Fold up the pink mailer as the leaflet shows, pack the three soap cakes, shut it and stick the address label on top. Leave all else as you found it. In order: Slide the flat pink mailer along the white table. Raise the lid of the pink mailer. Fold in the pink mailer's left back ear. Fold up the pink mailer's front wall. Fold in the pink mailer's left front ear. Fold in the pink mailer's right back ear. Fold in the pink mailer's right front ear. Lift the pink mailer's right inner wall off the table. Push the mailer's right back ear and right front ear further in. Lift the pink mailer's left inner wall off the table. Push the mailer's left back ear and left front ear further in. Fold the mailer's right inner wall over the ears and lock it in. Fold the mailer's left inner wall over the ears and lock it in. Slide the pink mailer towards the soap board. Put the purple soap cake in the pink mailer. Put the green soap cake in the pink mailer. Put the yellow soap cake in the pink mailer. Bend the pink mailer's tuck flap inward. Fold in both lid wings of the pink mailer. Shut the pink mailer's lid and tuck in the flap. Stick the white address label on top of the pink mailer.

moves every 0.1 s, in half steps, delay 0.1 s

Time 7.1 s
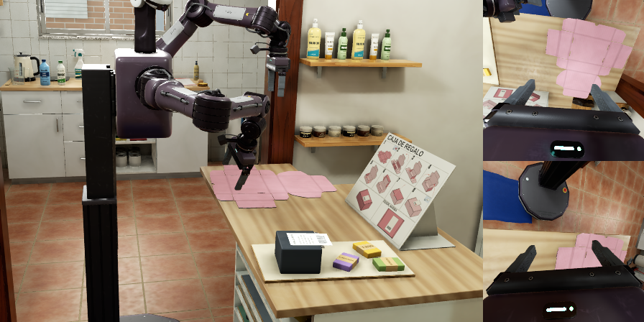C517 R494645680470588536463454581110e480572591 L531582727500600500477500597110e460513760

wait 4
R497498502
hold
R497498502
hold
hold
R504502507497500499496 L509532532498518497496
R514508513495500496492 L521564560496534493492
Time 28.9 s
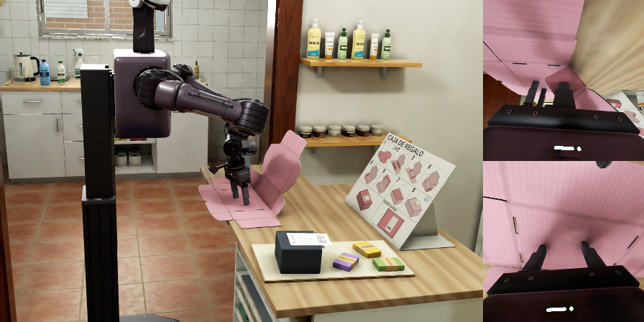C517 R504679711518598510452500588069e508585636 L511664748529574440594487531000e435585831

L514500471502498492500
L508496482501500497500
L503484494
L498474501
L496466505
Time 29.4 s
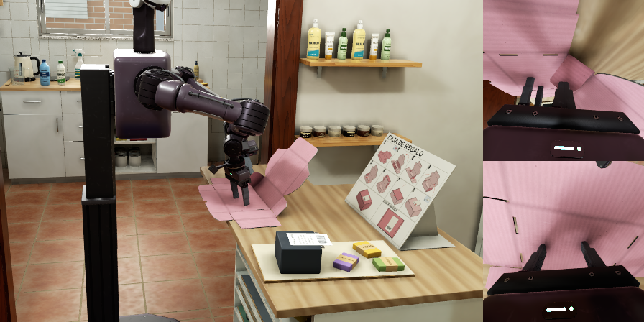C517 R504679711518598510452500588069e508585636 L514662743534573441593482531000e437585830

L490466503501500502500
R503516498 L475478496503502505500e498480504
R504512500 L455496487506502510500
R504506500 L436504477508502514500
R504500500 L417510472512504516500
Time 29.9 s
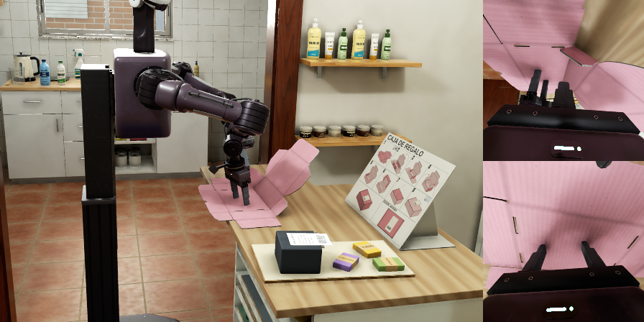C517 R505679711517598510452500588069e508585636 L506657742529577443594486530000e435581831

R504496500 L409512470513504518500
R504492500 L406514464513504518500
R508490498 L403520459516504516500
R511494496 L406526457517504513500e545510479
R513500495 L412526456516502512500
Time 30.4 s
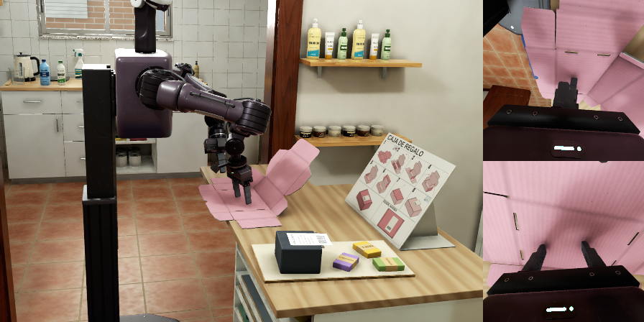C517 R507678711518598510452500588069e508584635 L481661732515587453597497525000e440583829

R514502496 L417524460516502512500
R511502498 L427524466515502510500
R506502499 L440522472512502509500
R505506497 L465526483507500508500
R503512498 L487534494503500505500
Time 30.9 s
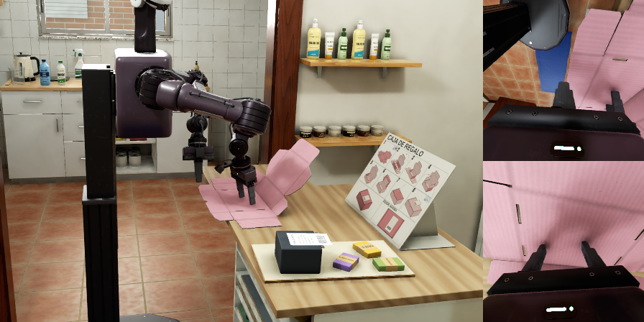C517 R510678710518598510452500587069e507584635 L462668723505593465597504524000e453590820

R500518500 L503544501500502504500
R500526500 L508548502e496516498
L508530502499500503500e500506500
R499528498 L505510501
hold
